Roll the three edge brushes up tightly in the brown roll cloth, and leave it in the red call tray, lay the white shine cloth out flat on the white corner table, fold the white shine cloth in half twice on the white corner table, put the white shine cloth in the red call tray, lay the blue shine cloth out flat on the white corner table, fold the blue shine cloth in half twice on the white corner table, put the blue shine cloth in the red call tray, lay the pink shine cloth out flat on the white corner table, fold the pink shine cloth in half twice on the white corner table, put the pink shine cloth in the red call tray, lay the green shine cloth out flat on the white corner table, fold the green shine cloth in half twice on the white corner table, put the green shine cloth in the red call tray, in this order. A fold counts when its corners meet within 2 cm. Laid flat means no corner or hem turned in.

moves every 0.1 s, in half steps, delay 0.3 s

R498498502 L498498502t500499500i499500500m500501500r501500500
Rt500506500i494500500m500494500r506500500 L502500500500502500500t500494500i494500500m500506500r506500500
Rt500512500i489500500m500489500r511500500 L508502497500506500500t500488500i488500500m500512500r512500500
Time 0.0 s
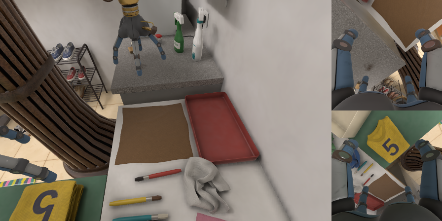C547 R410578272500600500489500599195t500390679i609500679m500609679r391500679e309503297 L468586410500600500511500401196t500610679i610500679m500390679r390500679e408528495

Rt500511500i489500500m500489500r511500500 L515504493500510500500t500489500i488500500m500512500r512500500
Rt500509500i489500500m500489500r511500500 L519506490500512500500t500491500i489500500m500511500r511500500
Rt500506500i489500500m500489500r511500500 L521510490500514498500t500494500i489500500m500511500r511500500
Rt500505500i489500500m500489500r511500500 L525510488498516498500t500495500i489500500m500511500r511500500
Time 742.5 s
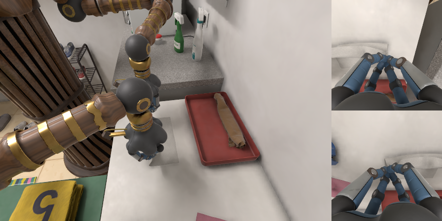C547 R483625311500600500563500578003t500493680i513499674m504516675r497506681e394553257 L477625369500600500423500563003t500509681i511503676m504486677r496496681e494540471

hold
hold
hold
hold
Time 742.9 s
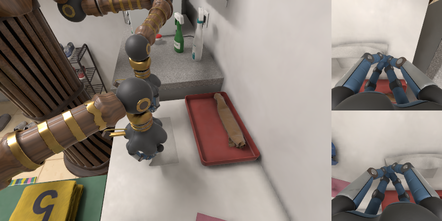C547 R483625311500600500563500578003t500493680i513499674m504516675r497506681e394553257 L477625369500600500423500563003t500509681i511503676m504486677r496496681e494540471

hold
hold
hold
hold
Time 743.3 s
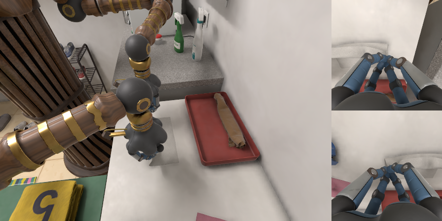C547 R483625311500600500563500578003t500493680i513499674m504516675r497506681e394553257 L477625369500600500423500563003t500509681i511503676m505486677r496496681e494540471

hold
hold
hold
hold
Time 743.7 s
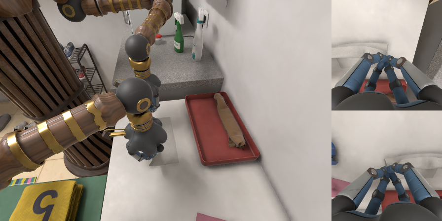C547 R483625311500600500563500578003t500493680i513499674m504516675r497506681e394553257 L477625369500600500423500563003t500509681i511503676m505486677r496496681e494540471

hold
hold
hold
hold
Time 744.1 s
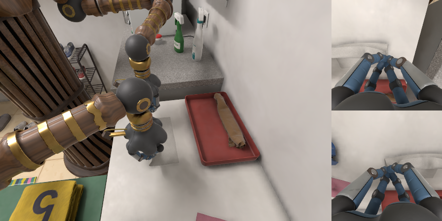C547 R483625311500600500563500578003t500493680i513499674m504516675r497506681e394553257 L477625369500600500423500563003t500509681i511503676m505486677r497496681e494540471

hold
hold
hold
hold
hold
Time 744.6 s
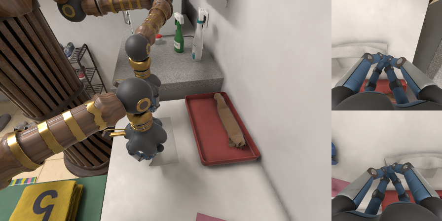C547 R483625311500600500563500578003t500493680i513499674m504516675r497506681e394553257 L477625369500600500423500563003t500509681i511503676m505486677r497496681e494540471

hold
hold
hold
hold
